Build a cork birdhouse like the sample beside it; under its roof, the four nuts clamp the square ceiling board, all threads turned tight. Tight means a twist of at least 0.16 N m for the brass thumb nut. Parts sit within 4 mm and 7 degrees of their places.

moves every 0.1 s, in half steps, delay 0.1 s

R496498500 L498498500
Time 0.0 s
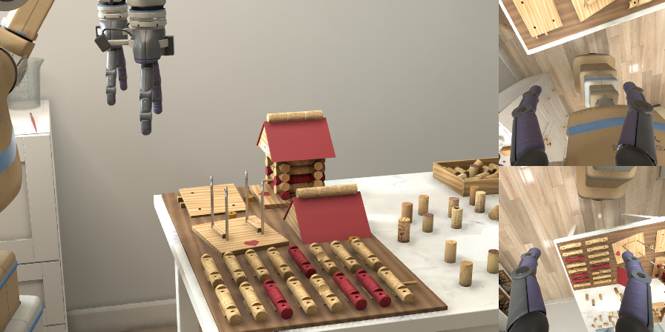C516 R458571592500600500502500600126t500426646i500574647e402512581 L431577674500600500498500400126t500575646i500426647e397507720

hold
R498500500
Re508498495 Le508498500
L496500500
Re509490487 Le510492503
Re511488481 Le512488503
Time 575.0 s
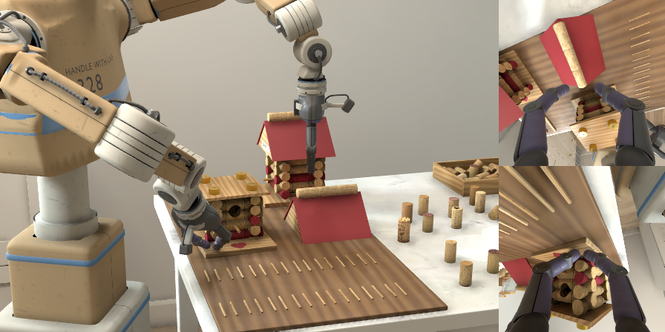C516 R479647636520575563405500530004t500489646i500510647e457569543 L533616671500600500500500400040t500529646i500472647e498524707

L530514516502466498500
L518520508500476498500
L507524505500486498500
L500514502
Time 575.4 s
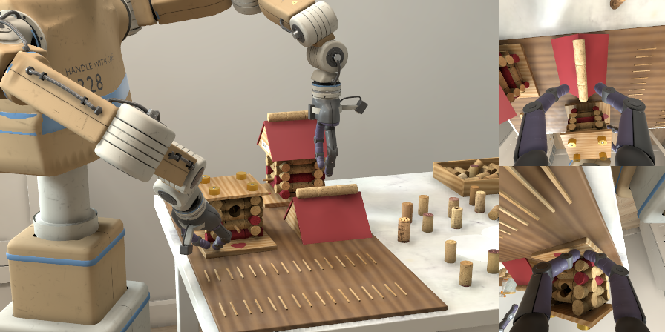C516 R479647636520575563405500530004t500489646i500511647e457569543 L539620674500600500522500402040t500529646i500472647e499529705

L498504500500498500500
hold
Ri500499500
hold
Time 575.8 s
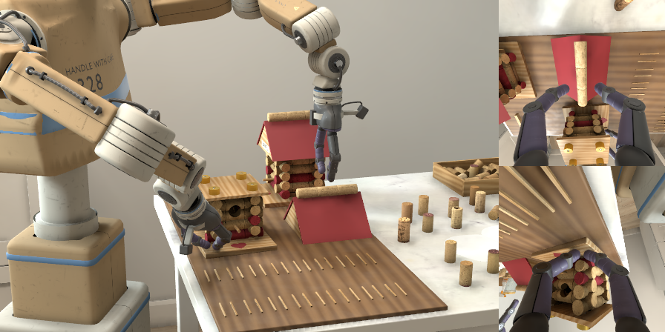C516 R479647636520575563405500530004t500489646i500510647e457569543 L539621674500600500524500403040t500529646i500472647e499530705

Rt500498501
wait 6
L496498501
hold
L496498501
hold
hold
hold
Ri500498500
hold
hold
L500510502
Rt500499501 L503524503
L503532503
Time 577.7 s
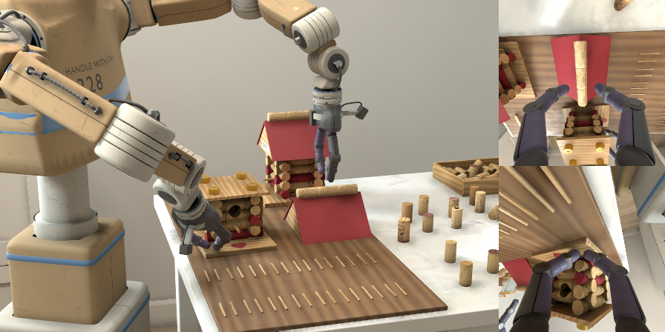C516 R479647636520575563405500530004t500489646i500510647e457569543 L539623674500600500524500403040t500529646i500472647e499532705

L500532502
L498528500500502498500
L496522501
L497512503
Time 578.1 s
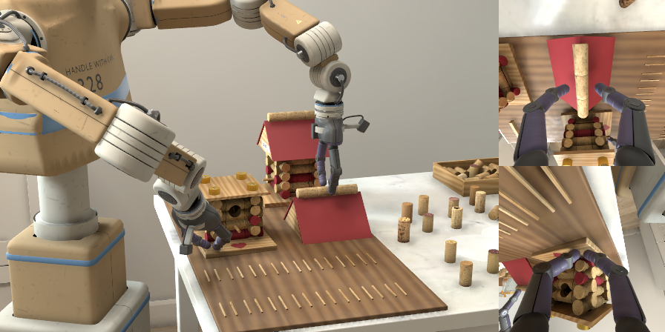C516 R479647636520575563405500530004t500489646i500510647e457569543 L540630674500600500523500403040t500529646i500472647e500536704

hold
hold
Ri500499499
Lt500495500i500505500
hold
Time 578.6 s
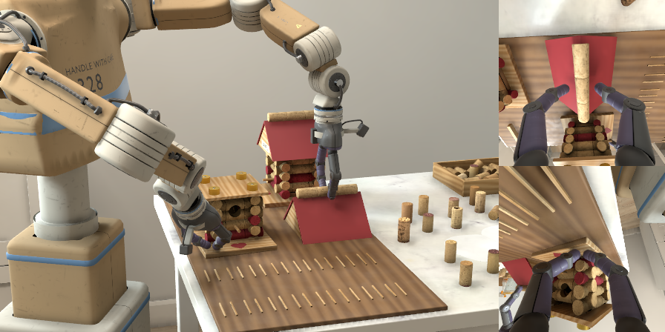C516 R479647636520575563405501530002t500490646i500509646e457569543 L540631674500600500523500403038t500528646i500473647e500536704

Ri500501500 Lt500495500i500505500
Lt500495500i500505500
Lt500495500i500505500
Rt500497501 Lt500495500i500505500
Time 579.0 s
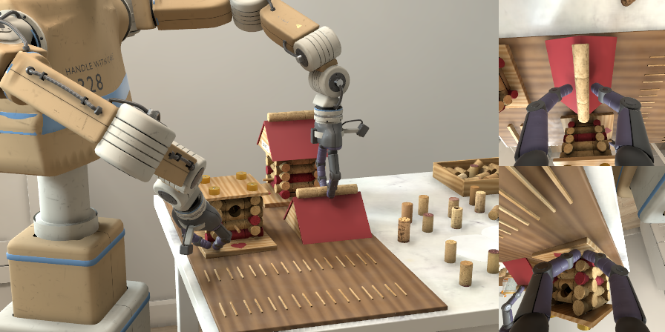C516 R479647636520575563405501530003t500490646i500510646e457569543 L540631674500600500523500403025t500521646i500479647e500536704

Lt500495500i500505500
Lt500495500i500505500
Rt500497502 Lt500499500i500501500
Lt500489495i500518493
Lt500477489i500534482
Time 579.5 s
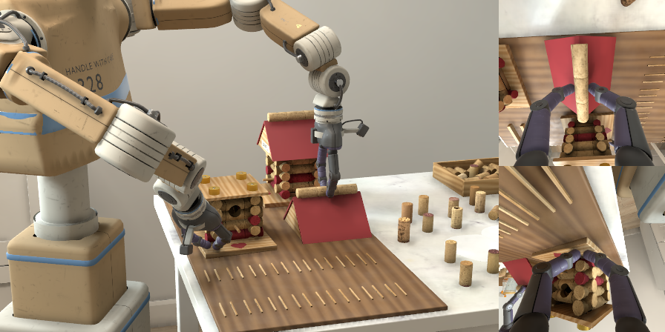C516 R479647636520575563405501530003t500490646i500510646e457569543 L540631674500600500523500403016t500516646i500483646e500536704

Lt500469482i500543471
L498492500i500542472
L498474500t500470483i500543472
L496448501
Rt500496502 L496418499
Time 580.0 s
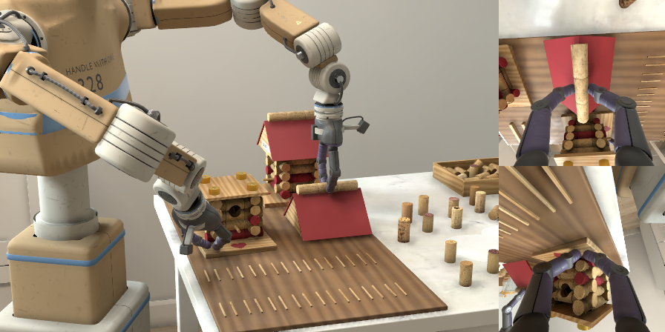C516 R479647636520575563405501530003t500490646i500510646e457569543 L540626674500600500523500403015t500515645i500484646e499533705

L496400499
L492408500500510500500
L488430501500522502500
L484448500502530502500
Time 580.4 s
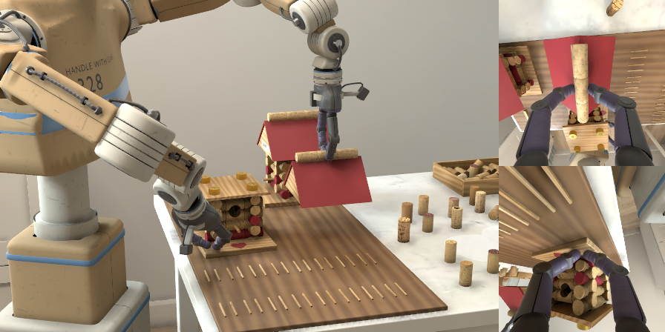C516 R479647636520575563405501530003t500490646i500510646e457569543 L539608674500600500515500401015t500515645i500484646e497521707

L479458497500536500500
L474468495500536500500
L470470494500538500500
L468474493500538502500
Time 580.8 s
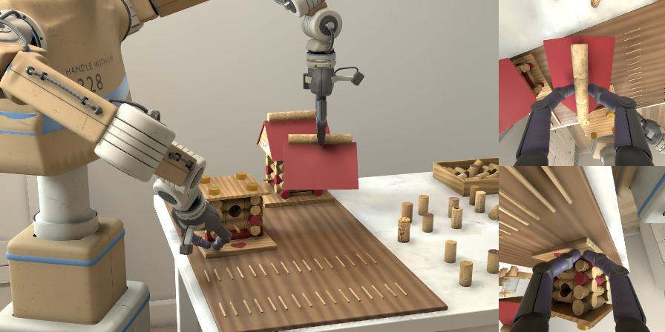C516 R479647636520575563405501530003t500490646i500510646e457569543 L534601673501600500488500401015t500515645i500484646e495514709

Rt500496501 L466478493500536502500
L461484492500538500500
L459486493500538500500
L461486492500536500500
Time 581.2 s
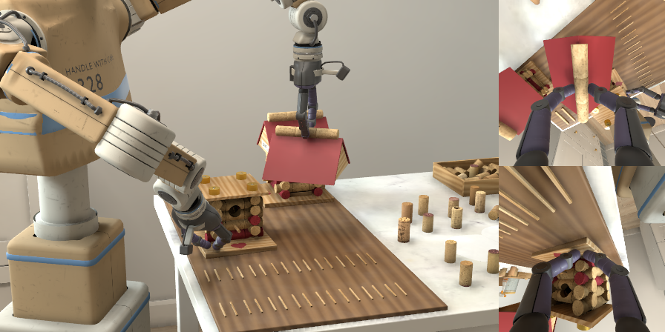C516 R479647636520575563405501530003t500489645i500510646e457569543 L527598671501600500461500408015t500515645i500484646e493510712

L461486492500536500500
Ri500501501 L461488492500536502500
L461488492500536502500
L459488491500538500500
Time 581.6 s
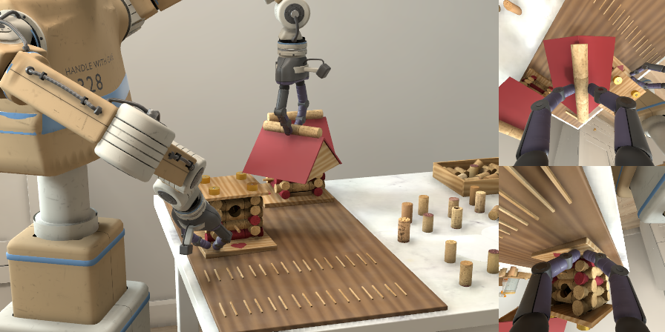C516 R479647636520575563405501530003t500489646i500510646e457569543 L519596670500600500438501422015t500515645i500484646e491506713

Rt500497502 L459488493500538500500
L461488492500536502500
L461486492500536502500
Rt500497502 L461488492500536500500
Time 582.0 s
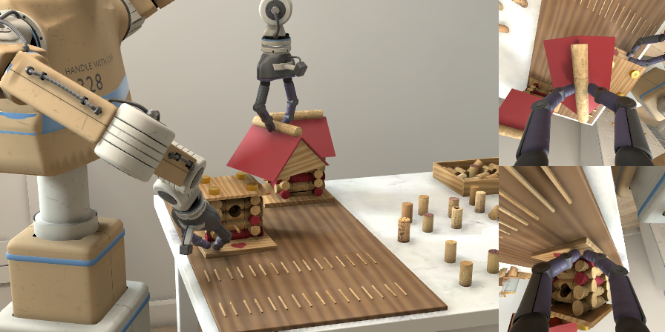C516 R479647636520575563405501530003t500490646i500510646e457569543 L511594668500600500418501442015t500515645i500484646e489503714

L461490492500536500500e489484498
L463496492498536500500e491488496
L468506493500534502500
L481514496500524502500
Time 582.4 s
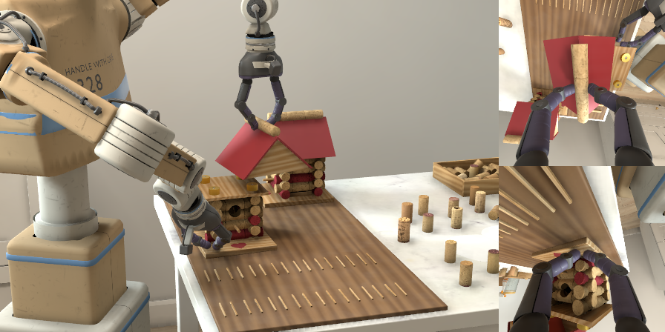C516 R479647636520575563405501530003t500490646i500510647e457569543 L503593666501600500406501466015t500515645i500484646e487500714

Ri500502501 L489518498500514500500
L494512501
hold
hold
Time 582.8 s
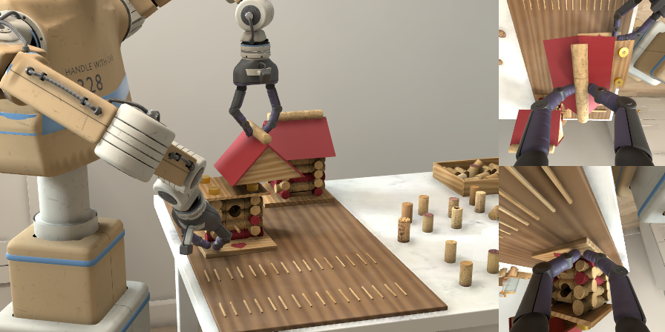C516 R479647636520575563405501530003t500490646i500510647e457569543 L502596666501600500404501472015t500515645i500484646e488502714

hold
Rt500496502
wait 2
L480498494498500502500
L458498487
L436498479500502502500
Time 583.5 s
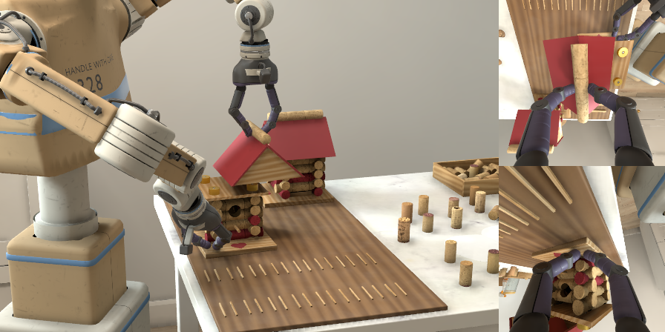C516 R479647636520575563405501530003t500490646i500510647e457569543 L500596665499600500404499471015t500515645i500484646e488502713

L427502475500502502500
L447514481
L471526490498500502500
Rt500496501 L491524496
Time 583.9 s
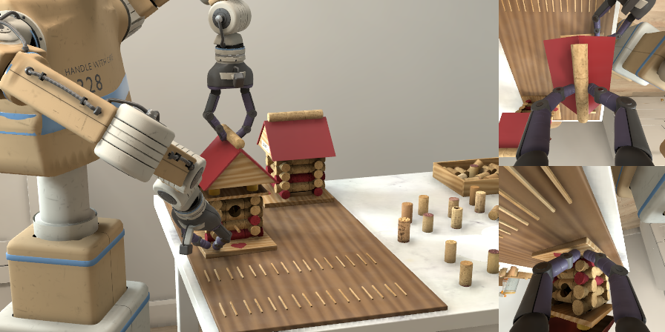C516 R479647636520575563405501530004t500490646i500510647e457569543 L488599661499600500404499472015t500515645i500484646e489503709

L496518501500500502500
L498512500
L498508500
L498504500
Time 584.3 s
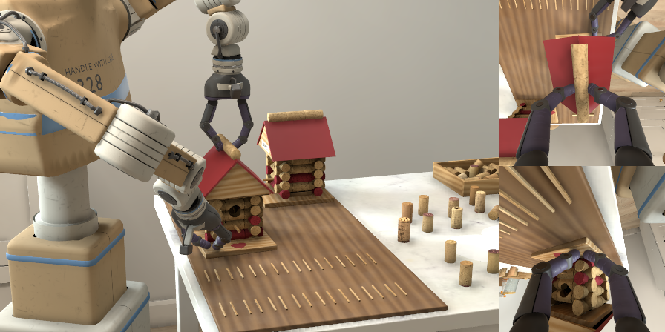C516 R479647636520575563405500530004t500489646i500510647e457569543 L487603660498600500404498472015t500515645i500484646e490505708

hold
Rt500497502
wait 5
L498500500
L498502500
Ri500502500
